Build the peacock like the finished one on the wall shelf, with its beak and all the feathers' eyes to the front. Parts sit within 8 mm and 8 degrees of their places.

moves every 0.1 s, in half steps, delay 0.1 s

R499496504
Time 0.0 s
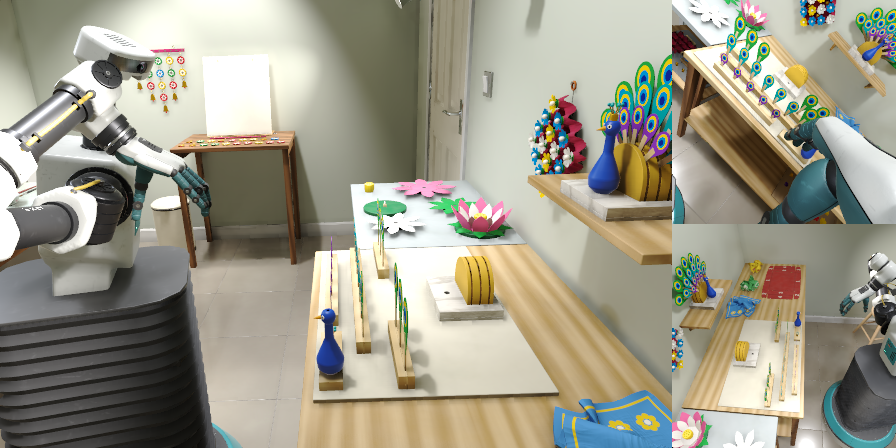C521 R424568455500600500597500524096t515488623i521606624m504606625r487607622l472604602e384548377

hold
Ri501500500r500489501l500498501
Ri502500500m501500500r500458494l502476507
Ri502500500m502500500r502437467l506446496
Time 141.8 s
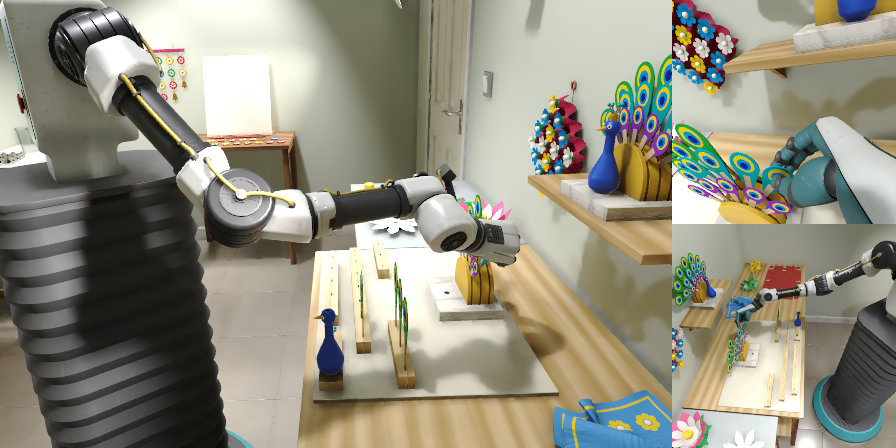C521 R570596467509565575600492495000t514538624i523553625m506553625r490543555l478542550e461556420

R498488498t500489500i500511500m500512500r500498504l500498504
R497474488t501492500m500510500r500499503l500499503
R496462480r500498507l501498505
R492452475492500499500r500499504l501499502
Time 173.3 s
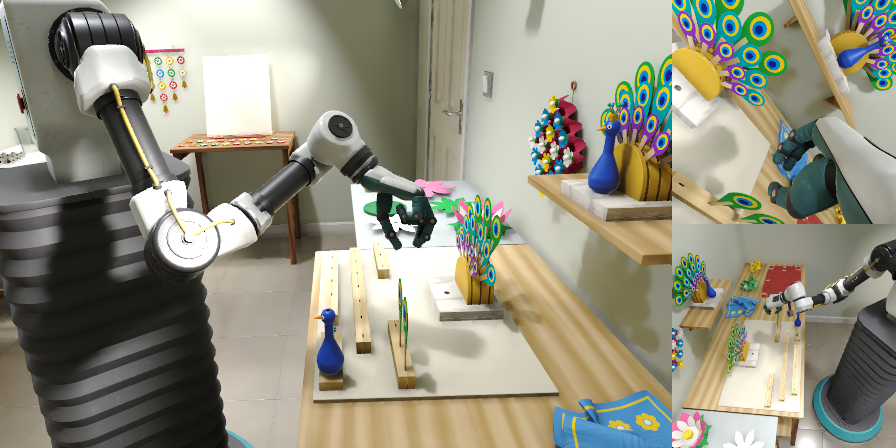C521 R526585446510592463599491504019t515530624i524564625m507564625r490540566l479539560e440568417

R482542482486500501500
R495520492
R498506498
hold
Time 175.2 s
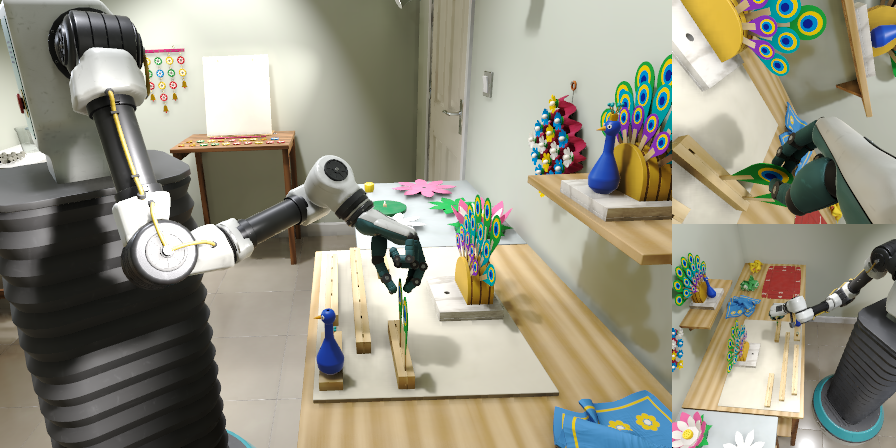C521 R524601439507588453600494503008t515534624i524557625m507557625r490540566l479539560e430573418

R498496502i500495500m500495500
R498494502t500503500i500495500m500495500
R498490502t500503501
R498470504t499503501
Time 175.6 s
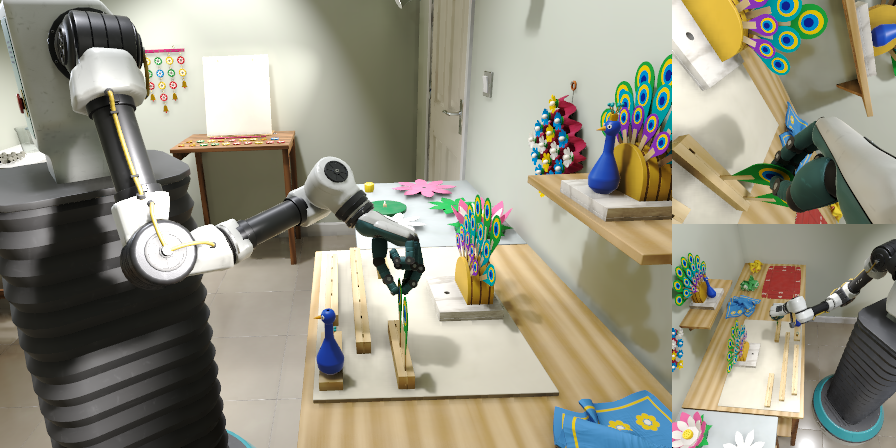C521 R524601439507588453600494503000t516537624i524552626m507552625r490540566l479539560e430572418

R502448504502500500500t500502499i499498499
R515426507508500499500t501509496i499495498m499495497r500501498l500501498
R529416507514500501500t502515494i498492497m499492496r500500497l501500497
R551406505522500500500t502515494m499492496r500500497l501500497
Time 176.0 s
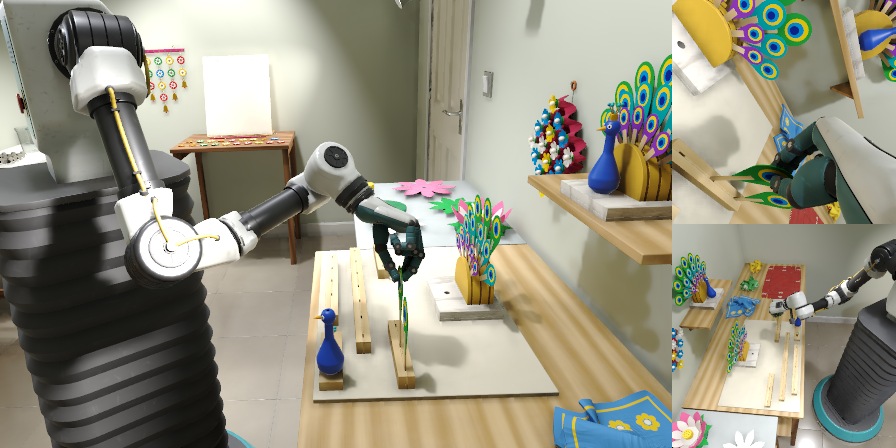C521 R525593439508589455600493503000t515538624i524551625m507551625r490540566l479539559e434570415

R569402504528500499500t502515494i498492497r500500497l501501497
R582404500532500499500t502516494r500500497l501500497
R590414498534500501500r500500497l500500498
R600428493538500500500m499492496r500500497l500500498
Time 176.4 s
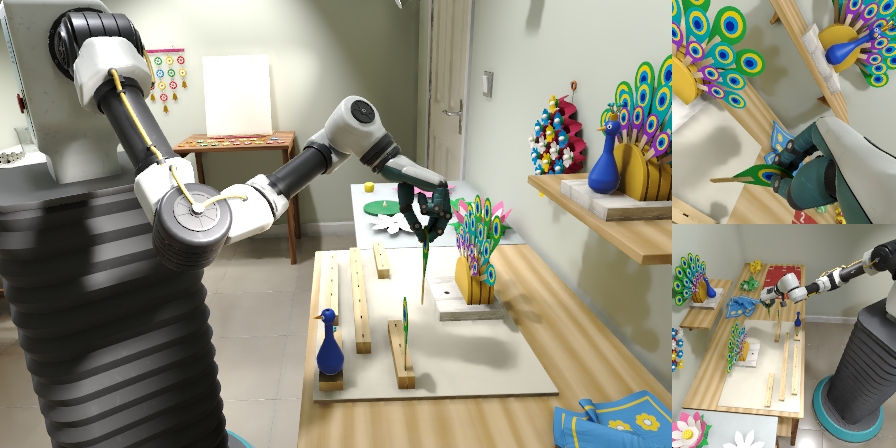C521 R540573440508596474600492502000t515539624i524550625m506550625r490540561l479539555e454549402

R608444490540500500500
R609468488542500498500r500501497l500501498
R607490488544500498500
R594520495544502498500
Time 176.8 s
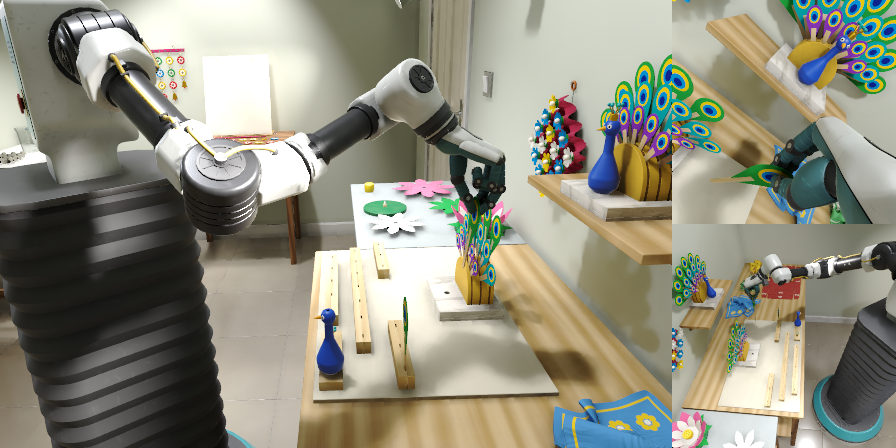C521 R561564439507600501600493500000t515539624i524550625m507550625r490541558l479540552e464541404

R575544505540502498500m499493496r499501499l500501499
R546570522536500497500
R521578532530500497500
R503570532520500498500r500502499
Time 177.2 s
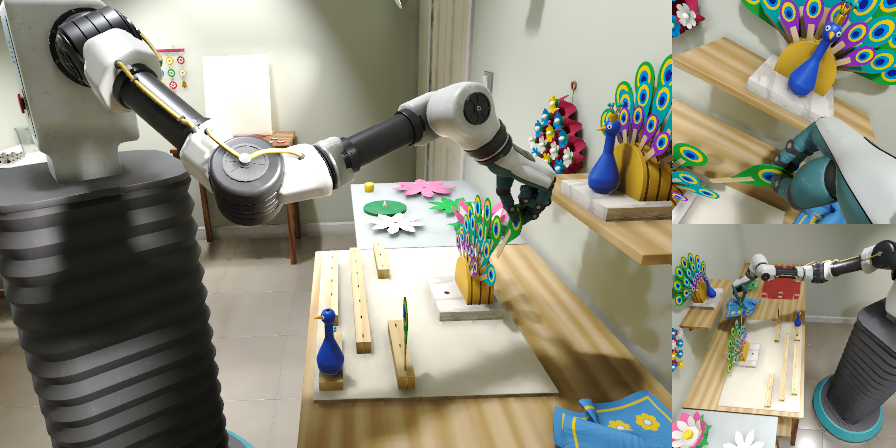C521 R574571440508597524600492497000t515539624i524550625m507550625r490541557l478541551e468543412

R494546525510500497500
R493522515504500498500
hold
hold
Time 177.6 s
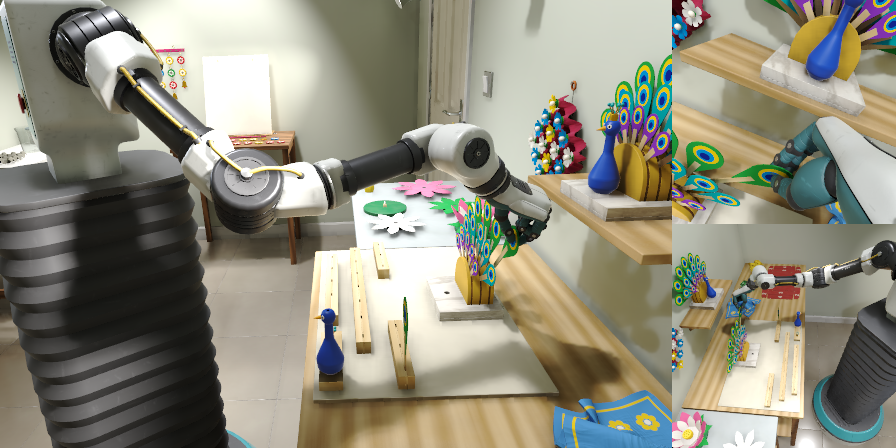C521 R574582445509594534600492497000t515539624i524550625m507550625r490543556l478541551e466548415

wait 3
R496496500
hold
R496496500
hold
hold
R497504508
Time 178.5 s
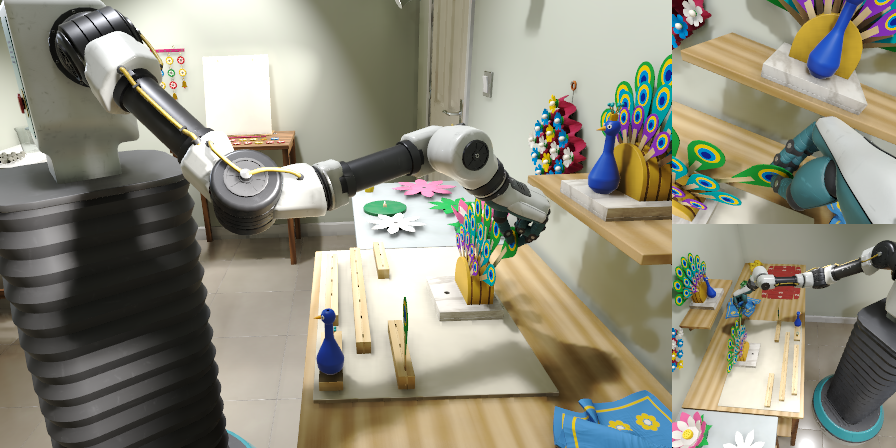C521 R574582445509594534600492496000t515539624i524550625m507550625r490543556l478541551e466548415

R498512518502500500500
R498522526
R499524530
R497528532
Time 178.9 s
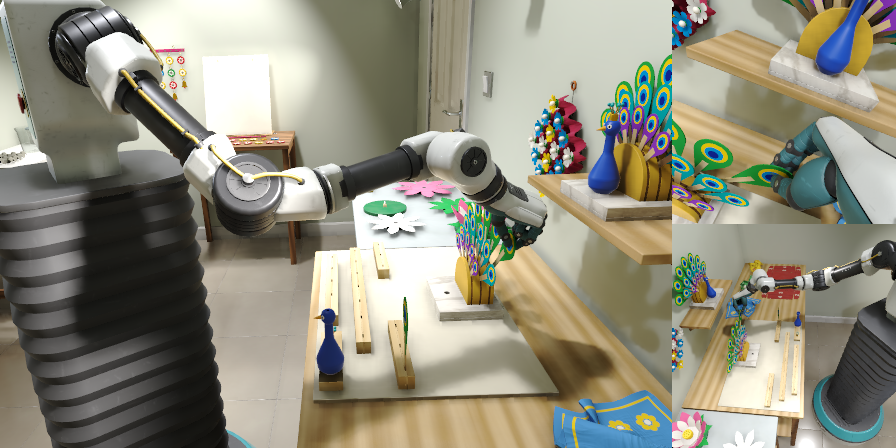C521 R574585448509593535600492496000t515539624i524550625m507550625r490543556l478541551e466550418

R497526530
R496516518
hold
hold
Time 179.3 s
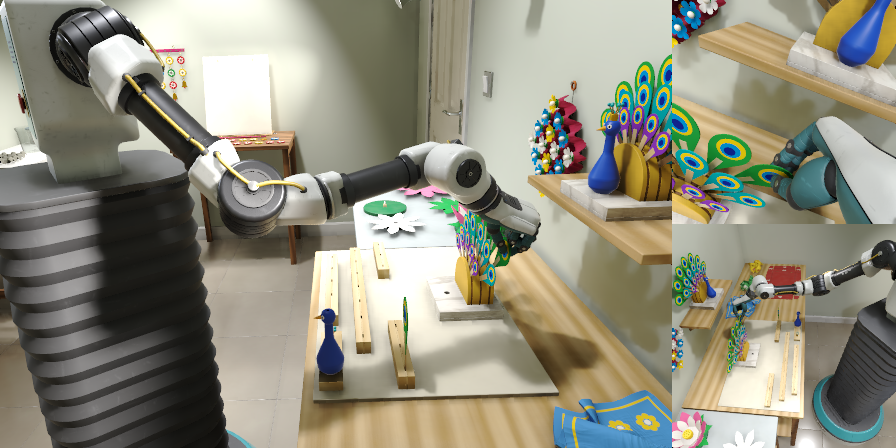C521 R574590453509593534600492496000t515539624i524550625m507550625r490543556l478541551e466553423

hold
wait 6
R497508512
R498518522
R498516520
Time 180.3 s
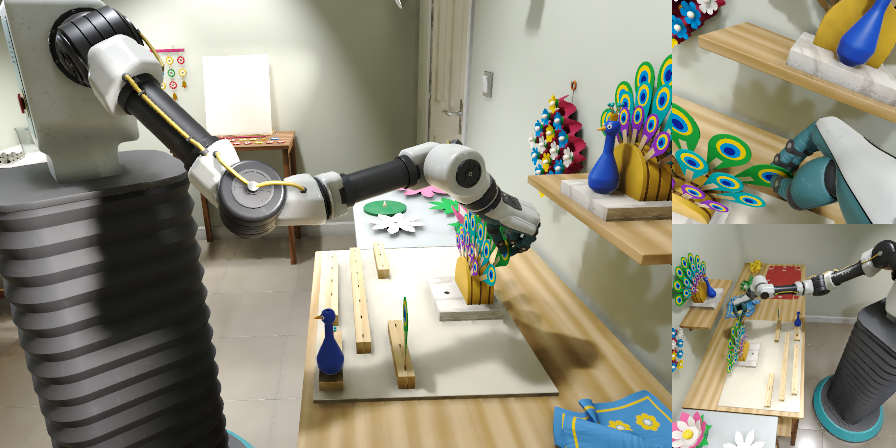C521 R574590453509593535600492496000t515539624i524550625m507550625r490543556l478541551e466554424

hold
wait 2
R496498502t501508497i498496498m499497498
Rt499500500i500499500m500499500
Rt500498500i500502500m500502500
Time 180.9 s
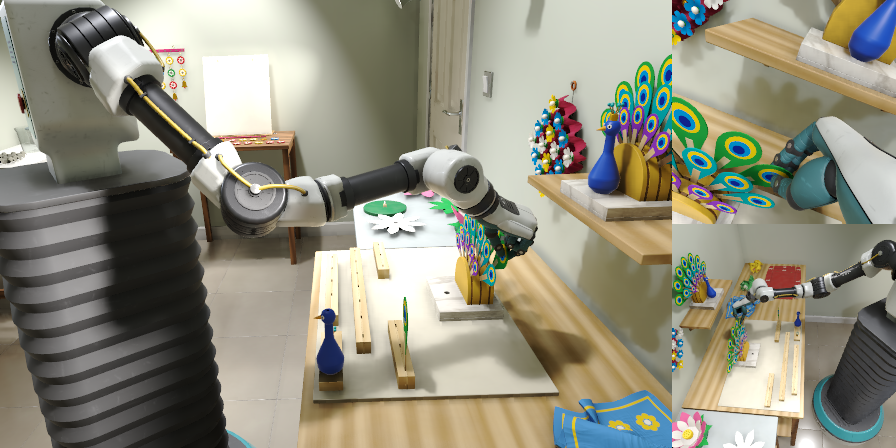C521 R575593456509593535600492496000t515538624i524550625m506550625r490543556l478541551e466555426

R496498502t500496500i500504500m500504500
R496496500t501490500i501513500m500512500r500499502l500499502
R497492494t500490500i500513500m500513500r500497503l501497503
R498478482t500496500m500509500r500499505l500498505
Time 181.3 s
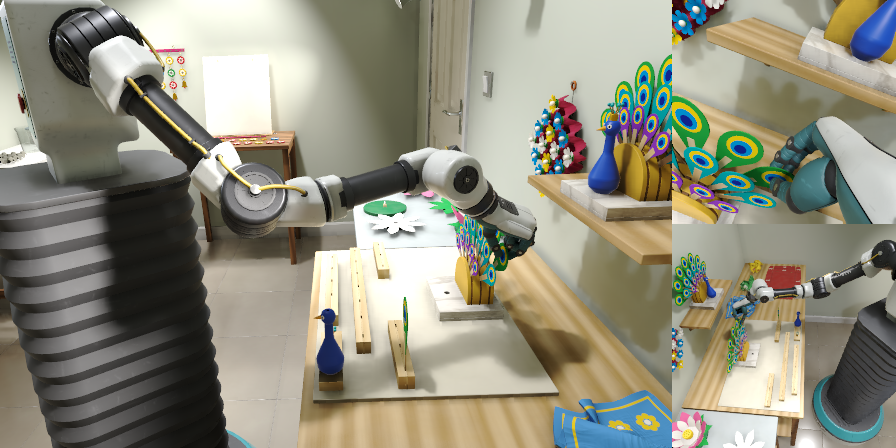C521 R574593456509593535600492496012t515531624i525558625m506558625r490542557l478541552e466555426

R495466472498500500500r500499503
R488452463490500499500l500500502
R480446458480500500500r500501503l501500502
R462446457468500499500r500501504
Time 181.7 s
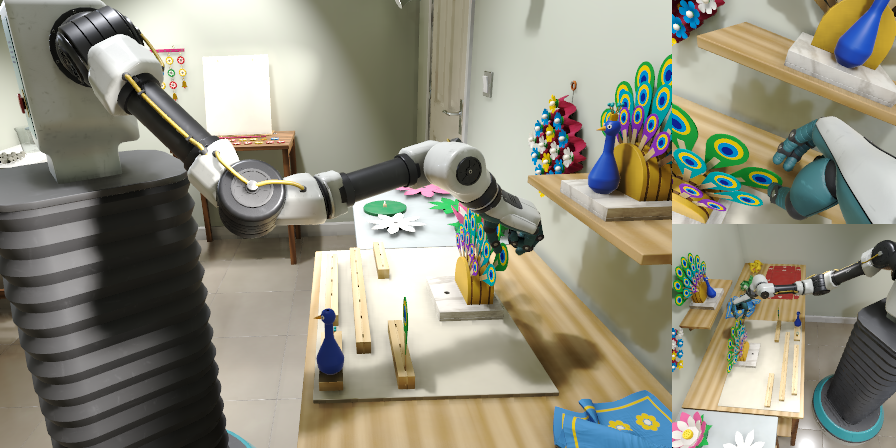C521 R574588451509594532600492497020t515529624i524564625m506564625r490541561l478539556e465553421

R444452461462500500500l501500502
R427462471458500500500r500500502l500500502
R418472478458500500500r500499501
R408484485456500500500
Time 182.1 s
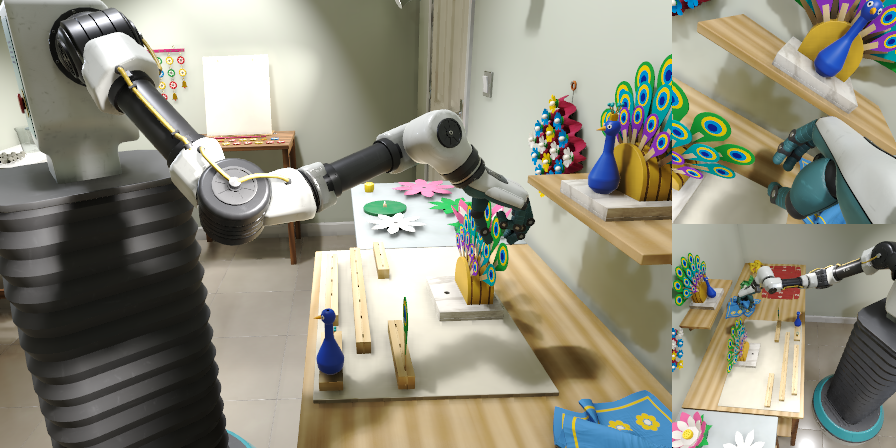C521 R565580443510599509600490499020t515529624i524564625m506564625r490542565l479539559e461550410

R402492487456500502500r500499501
R399504489458500502500
R396516488458500502500
R396532482456500502500
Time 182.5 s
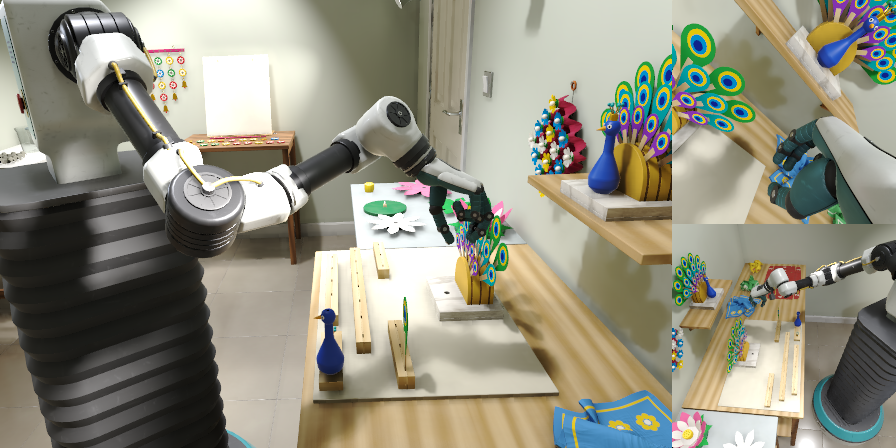C521 R546578439510598481600490501020t515529624i524564625m506564625r490541566l478539559e453551402

R403542475458500502500
R419552467460500502500
R436556464464498501500
R463548469472500501500
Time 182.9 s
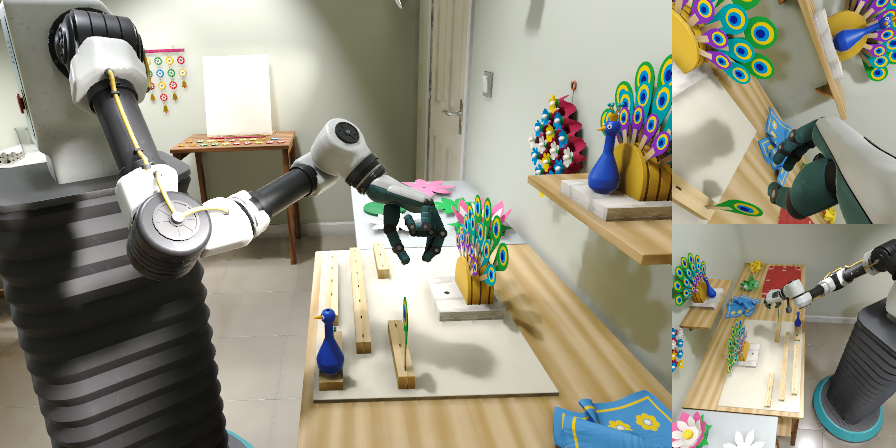C521 R528585433509588454600491504020t515529624i524564625m506564625r490541566l478539559e439560403

R484538477482500500500
R495520490490500501500
hold
hold
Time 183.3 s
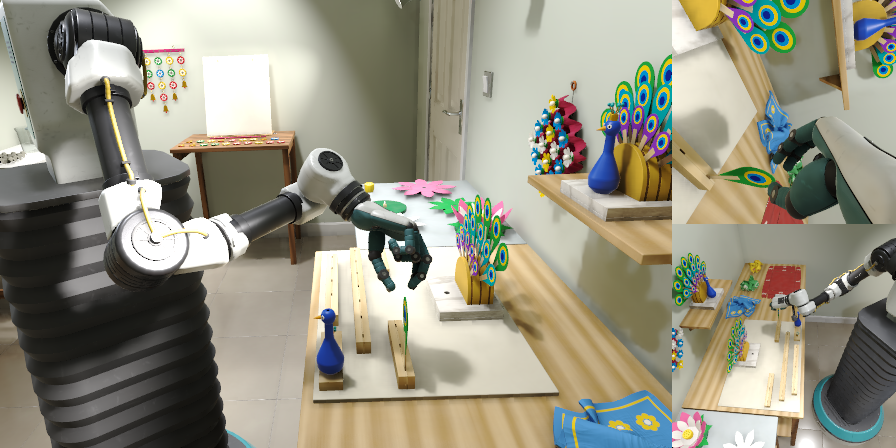C521 R523593427509581442600492505020t515529624i524564625m506564625r490541566l478539559e431565405

hold
hold
R500498502
R502498504
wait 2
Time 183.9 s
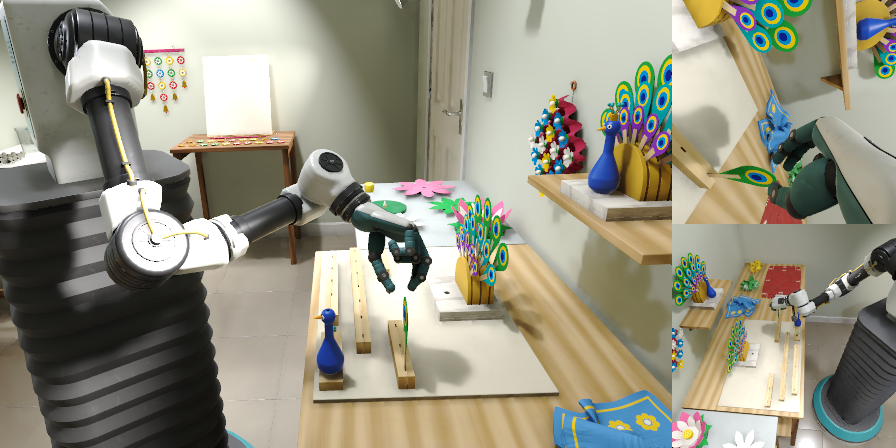C521 R523593427509581442600493505020t515529624i524564625m506564625r490541566l478539559e432565405

hold
R503516492t500504500i500496500m500496500
R506534481500502502500
R506542475i500495500m500496500
